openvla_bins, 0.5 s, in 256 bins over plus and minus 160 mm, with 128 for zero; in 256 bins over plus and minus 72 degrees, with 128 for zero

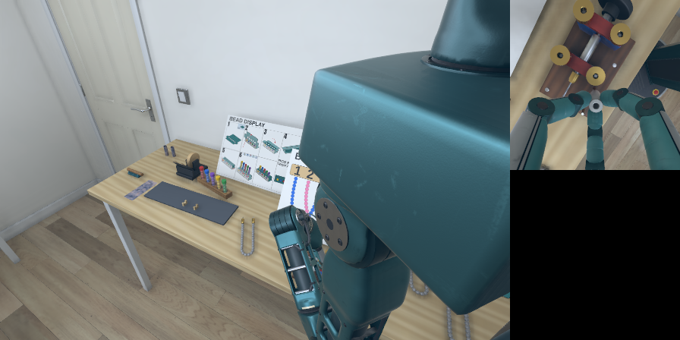R 172 261 746, 29 80 52, -47 60 -65, 12, tips 0 -14 153, 14 8 152, -11 7 152. Base. Camera 738, -3 -83 -56

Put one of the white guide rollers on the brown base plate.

129 132 131 128 128 127 0 128 128 128 128 128 128 128 128 128 128 128 128
